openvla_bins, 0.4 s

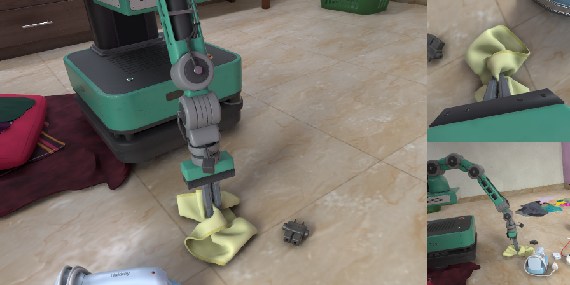R 0 167 804, 11 90 43, -93 24 -26, 6. Camera 604, -6 -84 -54

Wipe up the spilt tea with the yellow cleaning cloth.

128 128 128 128 128 128 105
